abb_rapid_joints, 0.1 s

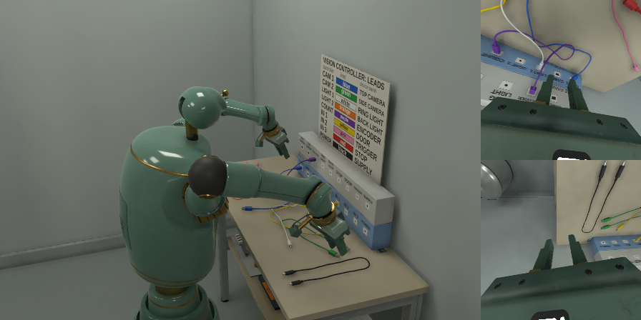R joints 32 132 -29 127 135 -47 10, 409 -429 1017, 41 10 -90, -24 97 0, 31. L joints 119 62 -101 118 102 -97 100, 540 308 975, 44 11 -89, -23 97 1, 29. Torso joints 238. Base. Camera -136 -1414 1766, 25 88 -40, 96 -28 -3
T_ROB_R: MoveAbsJ [31.9,131.6,-28.6,127.0,134.7,-47.1,10.0], vmax, fine, tool0;
T_ROB_R: g_MoveTo 30.6;
T_ROB_L: MoveAbsJ [118.7,62.4,-100.9,118.4,102.4,-96.6,99.8], vmax, fine, tool0;
T_ROB_L: g_MoveTo 28.8;
Set_torso [238.4];
Set_base [0.0,0.0,0.0];

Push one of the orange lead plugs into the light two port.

T_ROB_R: MoveAbsJ [31.8,131.7,-28.5,127.1,134.7,-47.1,10.1], vmax, fine, tool0;
T_ROB_L: MoveAbsJ [120.3,71.7,-104.0,129.8,101.5,-103.3,115.3], vmax, fine, tool0;
Set_base [0.2,0.0,0.0];
